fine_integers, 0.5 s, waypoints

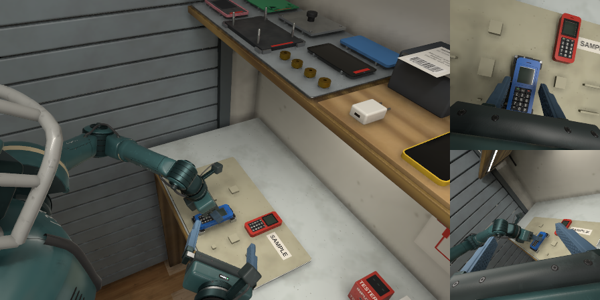R 401 2 278, 46 87 -19, 78 -49 -39, 110. L 470 241 58, 42 3 -91, 8 -100 1, 53. Base. Camera 252 -339 832, 30 70 -65, 93 -37 2
40075,189,27802,-18108,-6367,-11631,11000,46969,24061,5773,-30541,-1177,-6806,5333,0,0,0

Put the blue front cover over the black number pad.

40083,195,27797,-18110,-6366,-11629,11000,47021,24069,5755,-30536,-1178,-6802,2833,-10,9,0
